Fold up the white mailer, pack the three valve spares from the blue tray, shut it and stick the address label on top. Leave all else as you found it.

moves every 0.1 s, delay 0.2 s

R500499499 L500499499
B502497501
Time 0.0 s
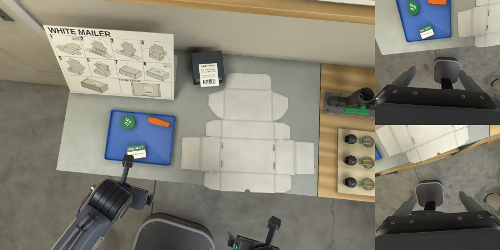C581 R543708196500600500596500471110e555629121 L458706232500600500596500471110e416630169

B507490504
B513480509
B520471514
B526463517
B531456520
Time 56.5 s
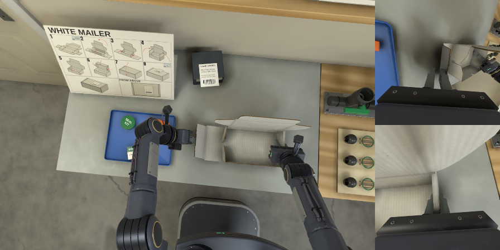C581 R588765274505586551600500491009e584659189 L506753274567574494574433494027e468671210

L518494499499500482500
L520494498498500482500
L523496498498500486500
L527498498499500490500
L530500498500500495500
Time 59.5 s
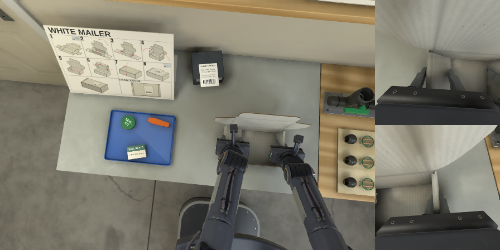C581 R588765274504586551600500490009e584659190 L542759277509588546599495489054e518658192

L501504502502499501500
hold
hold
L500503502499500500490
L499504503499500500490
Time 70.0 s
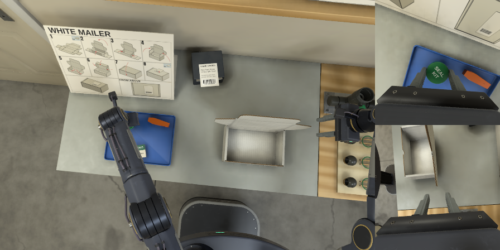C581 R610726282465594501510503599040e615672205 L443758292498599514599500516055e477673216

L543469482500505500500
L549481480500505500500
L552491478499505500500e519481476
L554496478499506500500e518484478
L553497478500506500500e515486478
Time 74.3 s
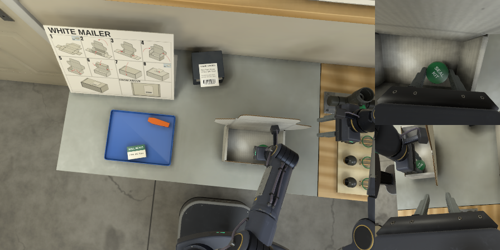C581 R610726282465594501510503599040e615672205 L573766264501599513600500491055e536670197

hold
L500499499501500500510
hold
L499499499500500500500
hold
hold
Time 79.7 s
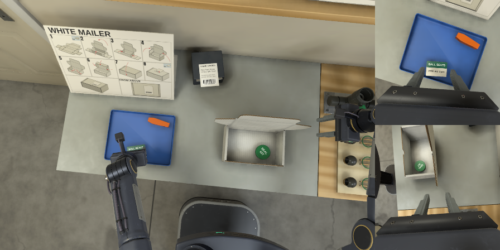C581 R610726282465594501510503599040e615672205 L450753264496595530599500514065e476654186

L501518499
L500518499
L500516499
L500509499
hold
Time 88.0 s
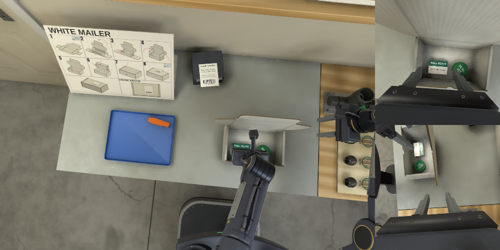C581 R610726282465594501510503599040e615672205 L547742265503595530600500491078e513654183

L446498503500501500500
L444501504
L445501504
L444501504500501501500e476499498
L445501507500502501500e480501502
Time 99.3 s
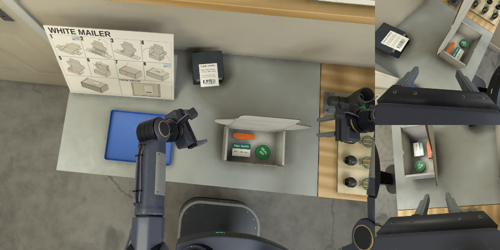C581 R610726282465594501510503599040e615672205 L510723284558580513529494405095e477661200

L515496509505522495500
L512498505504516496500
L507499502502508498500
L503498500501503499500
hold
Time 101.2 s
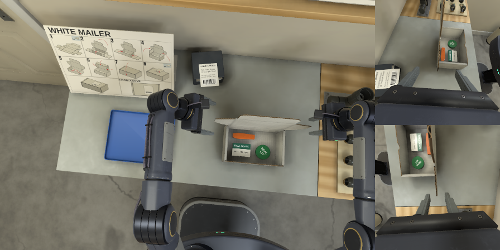C581 R602728284488599500504500600036e603669204 L523729290566575494490500400077e480672216

L511510498
R500499499
hold
hold
hold
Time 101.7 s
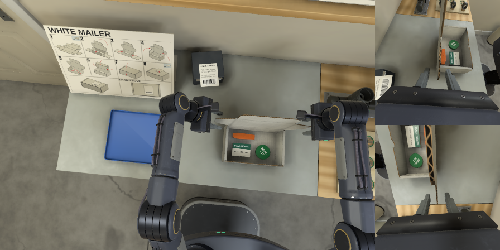C581 R600729284495600500504500600036e602669205 L528734289566575493490500400036e482673217

hold
R500500499501500500464 L500499499500500500464
hold
R500499499500500500500
hold
hold
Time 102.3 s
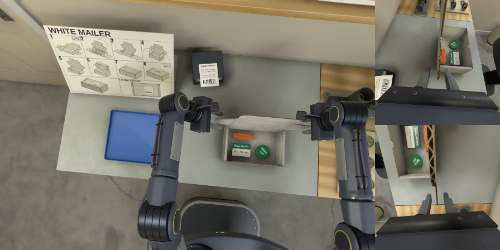C581 R600729284495600501504499600016e602669204 L528734289566575493490500400027e482673217

hold
hold
hold
R500499495501507500500 L500500496501493500500
R499500488503519500500 L500500491502481500500
R497500483504528501500 L501500486504473499500
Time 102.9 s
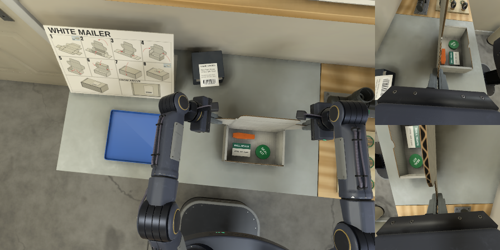C581 R600729284495600501505500600002e602668204 L528734290566575494491500400002e481671215

R495501482505531501500 L502501484504470499500e497470455
R494501484505531502500 L504501486505470498500
R492502484506531503500e492484475 L506502486505469497500
R491503484506531503500 L507502486505469497500
R490503485507531504500 L507502486505470496500
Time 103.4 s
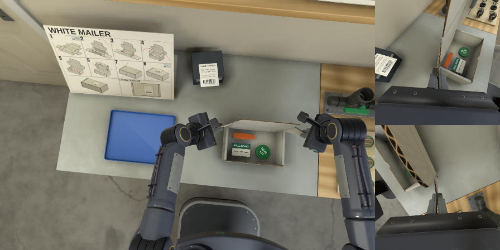C581 R598730276496599511553493585002e600659190 L529735283561572533540507409002e478657193

R489503487506530504500 L508502489505472496500
R489503488506529504500 L509503490504473495500
R488503490506528505500 L510503491504473495500
R488503492505528506500 L511502492503473494500
R487503493505529507500 L512502494503473494500e550495489
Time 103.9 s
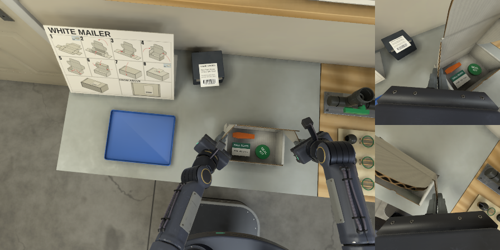C581 R592732269500597524590490542002e596653179 L532736277539563567583509444002e484651181

R486504494506529507500 L512503494505472493500e548499493
R486506493509526507500 L509505494508474493500
R490511491516518505500 L505509493515483494500
R495515489521510502500 L502512492521491496500
R498518489524504500500 L500513493524497497500
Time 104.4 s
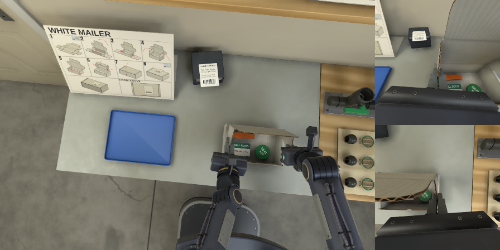C581 R586734266504593536600499493002e590650170 L537738274508551585600500491002e505651179

R500518490523500499500 L500513495523500499500
R501514493517498498500 L500510496517501500500
R500508495510499499500 L500506497510501500500
R500503497 L500501499504501500500
R500501498501500500500 L500500499502500500500
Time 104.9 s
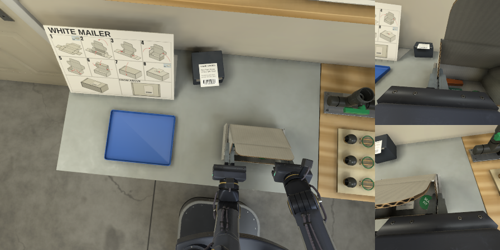C581 R585742262506573568599501490002e580650161 L537745270508516598600499493002e522661194

hold
hold
R500500499500500500512
hold
hold
hold
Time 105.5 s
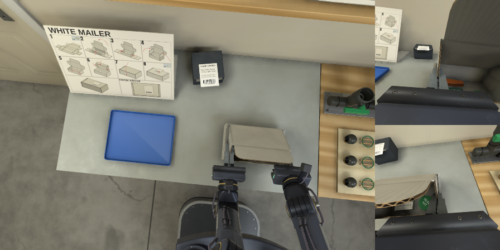C581 R585743261507571570599501490002e579650161 L537745270508514599600499492002e523662194

hold
L500499499
R500498498
R498493489
R498487479499501499500
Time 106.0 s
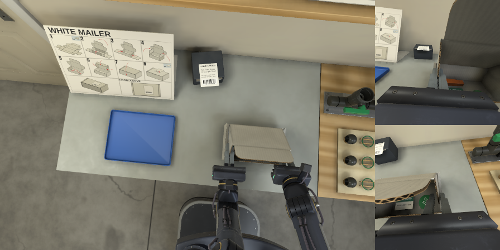C581 R585743261506571570599501490014e579650161 L537745270508514599600499492002e523661194

R507480476491502495500
R519475479481503490500e521496483
R526468484476500487500e525497494
R524462488477494486500
R516454494484484487500
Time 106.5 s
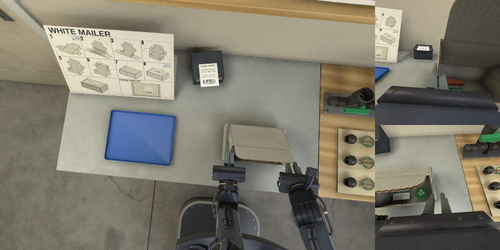C581 R591732251517583553599487489014e587648150 L537745270508514599600499492002e523661194

R504451501492475490500
R494456506496470491500
R486467509497469492500
R476481511498468492500
R469492512498467492500
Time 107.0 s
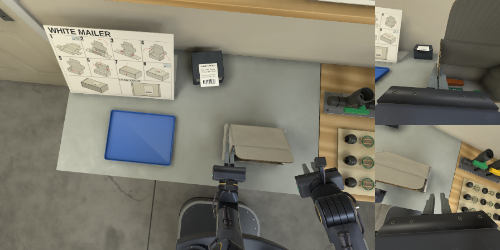C581 R592710252513589544589470534014e602648150 L537745270508514599600499492002e523661194

R465500513498468492500
R464504513498468492500
R463505513498468493500
R464505513498468493500
R466504511498470493500e483503520
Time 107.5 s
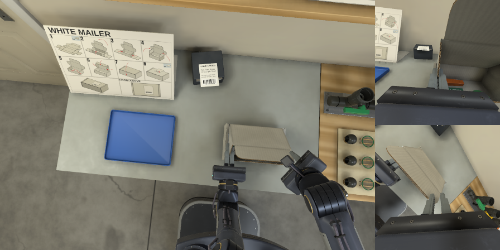C581 R574710259499590544549462578014e596648159 L537745270508514599600499492002e523661194

R469504509498474494500
R478503506499481496500
R489501504500489498500
R495500501
hold
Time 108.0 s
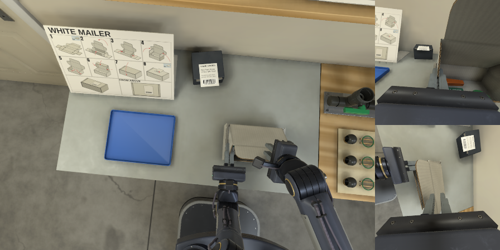C581 R561712264491592539511462592014e590650167 L537745270508514599600499492002e523661194

R500499499500500500500
R500499499
R500499499500500500540
R501501503500499500500
R502504508500498500500
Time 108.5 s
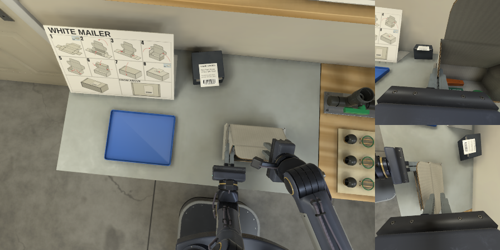C581 R560712264490592539510462592014e590650168 L537745270508514599600499492002e523661194

R501508502499498500500
R500511492496499500500
R499515488492500501500
R499522489488500501500
R499527493485500501500
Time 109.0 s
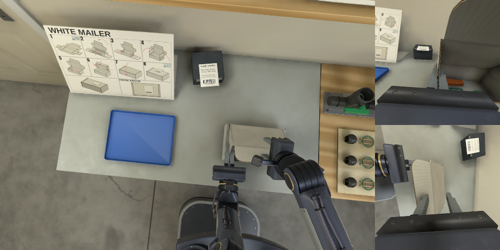C581 R561717264489594533508467594053e590651170 L538745270508513599600499492002e523662194

R500529497483500501500
R501526502484500501500
R502523506486500500500
R502519508492500500500
R502516508496500500500
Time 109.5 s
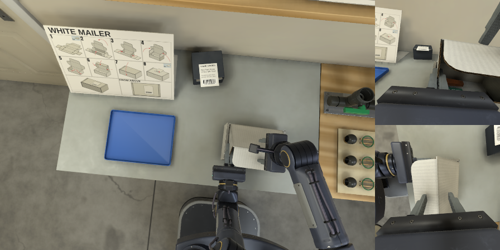C581 R561729264486599507508495600054e585656185 L537745270508513599600499492002e524662194

R501512508496500500500
R501510509494500500500
R500508508494500500500
R500506505495500500500
R500503502497500501500
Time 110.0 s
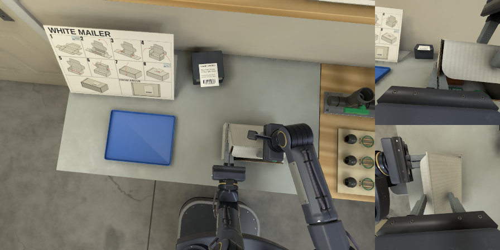C581 R561734268486599495508506599055e583662195 L537746271507515599600500493002e523661194

R500503501
R500502500500500500500
R500502500
L502497498501502499521
hold
hold
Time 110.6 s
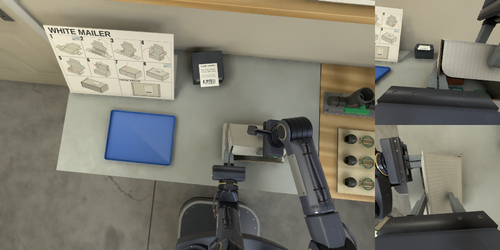C581 R561735269485599492508509599055e583664197 L537746271506515599600500493002e523661194

L501499498501501499500
hold
hold
L500499498
L499499487501499500500
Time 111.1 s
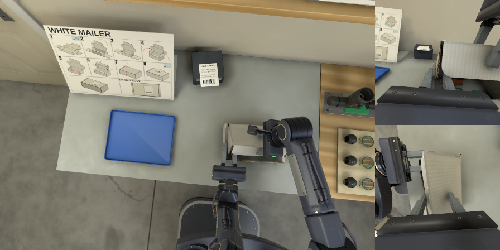C581 R561735269485599492508509599055e583664197 L537745270508514599600499492023e523661194

L497498474502498501500
L491495469503498503500
L484492473503499505500
L472488483502501511500
R500502499 L464485493501503517500
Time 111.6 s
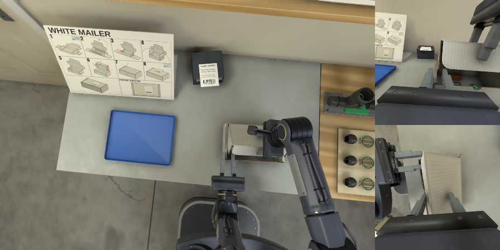C581 R561735269485599492508509599055e583664197 L534743259506511599600503494023e524660189

R500504498503500499500 L467486500502504524500
R500506496506500499500e497492487 L478489504502504528500
R500508494510500500500 L487492507502505531500
R500510494512500500500 L492495509502505531500
R500510493514500500500 L496497513503505531500
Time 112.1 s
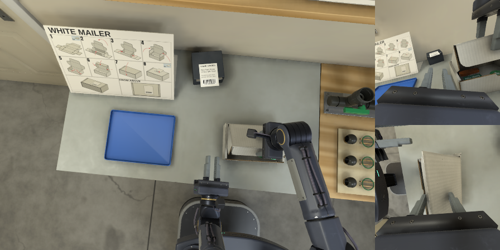C581 R561737268486599501508500600056e582661192 L520737260508511599588545488023e514655185

R500510494514500499500 L498498519503505531500
R500510495513500499500 L498501528502505531500
R500509496511500500500 L498503536502505530500
R500508496509500500500 L498506545502504527500
R500507497507500500500 L499508552501504524500
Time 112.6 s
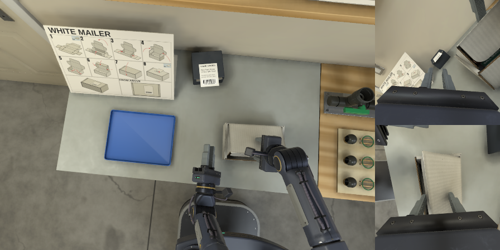C581 R561742266487596525508476597056e585655181 L518737273512511599548586485023e521658188

R500505498504500500500 L499509556501503522500e522525529
L499509555501503520500e520528529
L500508552501503518500
L499507547501503515500
L499505532501502510500
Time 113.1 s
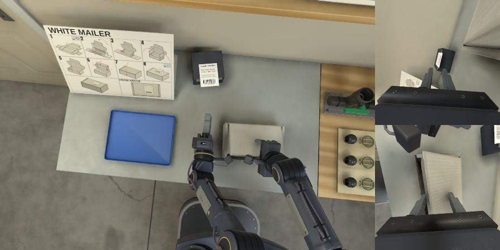C581 R561744265487594532508469595056e586653178 L518742302513514598509598485023e532671202

L499503517501501505500
L500500506500500502500
hold
hold
hold
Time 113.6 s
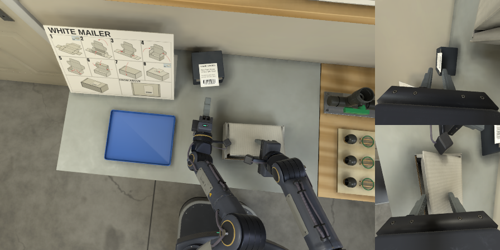C581 R561744265487594532508469595056e586653178 L518744311514514598498599486023e533676208

R499502493496499499520 L502505510503500499500
R498505488492498499500 L503510520506500499500
R498507488488498499500 L503513524506500499500
R499507491484499500500 L503510522505500499500
R499507494483500501500 L502505519503500500500
